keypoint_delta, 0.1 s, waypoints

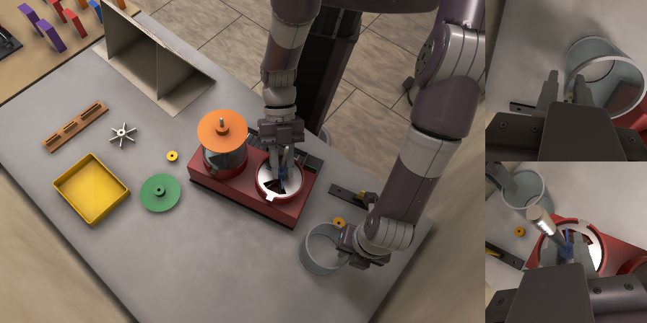R 90 694 309, 7 71 -70, -99 0 -11, 22. L 242 771 139, 0 100 0, -93 0 37, 24. Base. Camera 1667, 0 90 43, 100 0 0

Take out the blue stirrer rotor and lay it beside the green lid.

R499500500491500499510500501 L501500500499500500499500500 B500500500
